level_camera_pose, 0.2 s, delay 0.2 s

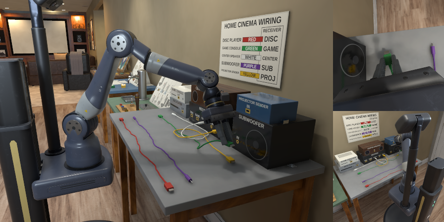R 208 322 781, 27 86 -43, -84 -1 -54, 20. Base. Camera 420, 0 26 96, 100 1 0
R552580445527586457416499446020 B500500500

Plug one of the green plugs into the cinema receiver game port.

R544566465538586467435500424000
